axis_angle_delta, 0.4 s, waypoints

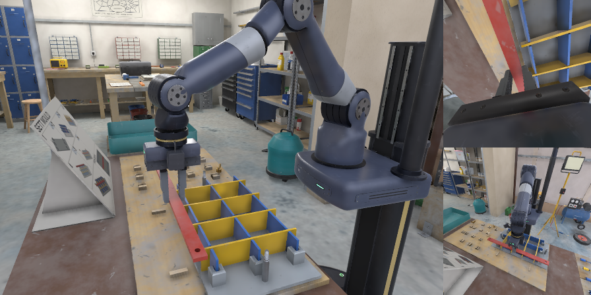R 601 159 123, 1 0 -100, -100 -7 -1, 24. Base. Camera 664 751 434, -26 -91 -32, -96 28 1

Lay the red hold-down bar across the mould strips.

position: -9.6 -0.4 0.0; rotation: -0.15 0.97 0.19 0.2; gripper: 0.0
base: 0.0 0.0 0.0
